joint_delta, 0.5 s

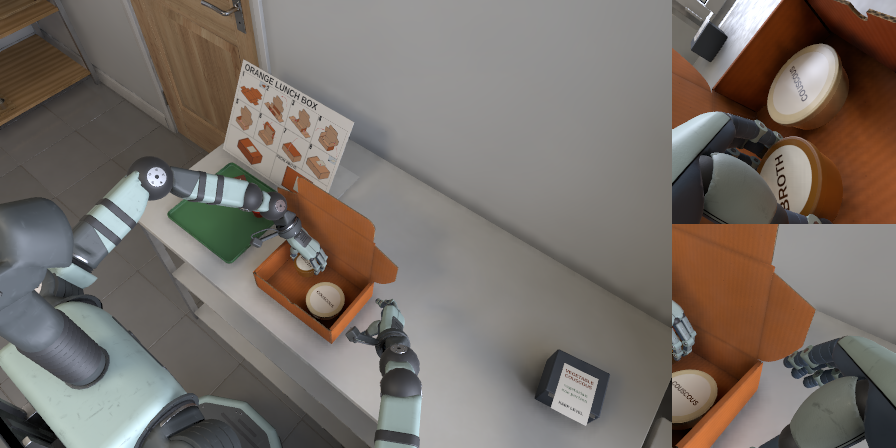R joints 129 76 48 117 33 -9 -40, 481 -233 198, -6 58 -81, 99 11 0, 81, tips 12 -10 103, 18 89 104, 4 90 105, -11 90 102. L joints 102 13 40 72 5 -31 -88, 558 25 48, -1 0 -100, -15 99 0, 58, tips 13 -3 105, 18 -74 106, 3 -74 106, -11 -69 102. Torso joints 681. Base. Camera 111 -450 1166, 44 37 -82, 64 -77 0

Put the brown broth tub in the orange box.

R499500500499499499500500t500501500i500500500m500500500r500500500 L468487490472486505488485t499487500i500507500m500506500r500502500 B500500500
